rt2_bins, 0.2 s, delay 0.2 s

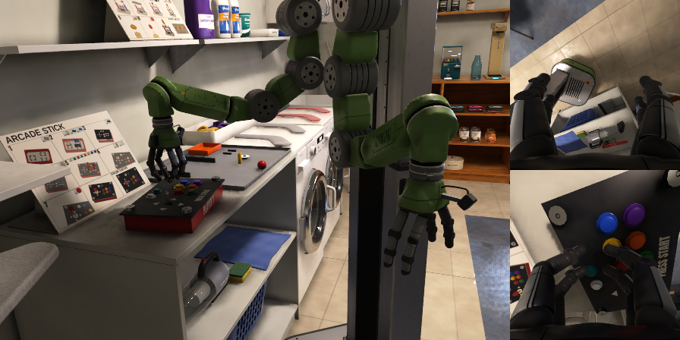R 514 -193 94, 1 0 -100, -74 67 -1, 25, tips 18 -20 147, 18 21 146, -18 20 146, -18 -20 147. L 85 439 75, 0 0 -100, 92 39 0, 126, tips 18 74 147, 18 -74 147, -18 -74 147, -18 74 147. Base. Camera 568 1068 477, -24 -93 -29, -96 27 -5

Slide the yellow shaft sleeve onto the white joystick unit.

0 98 93 128 128 128 128 202 128 128 128 128 128 128 128 128 128 128 128 128 128 128 128 128 128 128 0 128 128 128 128 128 128 128 128 128 128 128 128 128 128 128
